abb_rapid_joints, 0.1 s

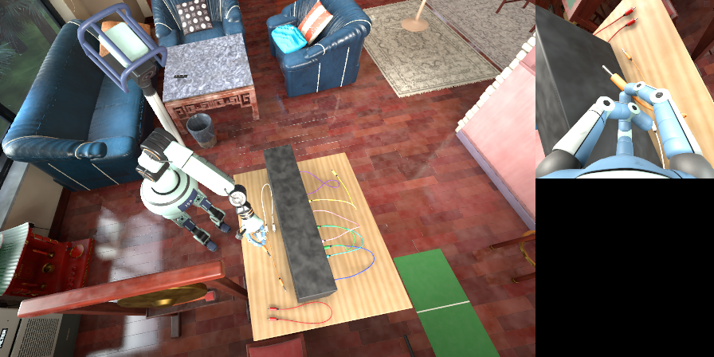R joints -6 27 94 -53 28 -111, 658 -26 215, 56 -31 -76, -73 24 -64, 13, tips 0 28 102, 7 4 146, -7 4 146. Torso joints 304. Base. Camera 916 -204 1254, -34 39 -86, 84 53 -9
MoveAbsJ [-5.8,27.2,94.3,-53.1,28.1,-111.4], vmax, fine, tool0;
g_MoveTo 13.3;
Set_thumb [0.0,28.1,102.0];
Set_index [6.7,4.0,145.7];
Set_middle [-6.7,4.4,145.8];
Set_torso [304.4];
Set_base [0.0,0.0,0.0];

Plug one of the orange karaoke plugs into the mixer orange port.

MoveAbsJ [-7.8,22.7,96.4,-55.9,30.6,-110.0], vmax, fine, tool0;
g_MoveTo 17.7;
Set_thumb [0.0,28.2,101.9];
Set_index [-11.0,2.6,135.8];
Set_middle [11.0,3.2,136.1];
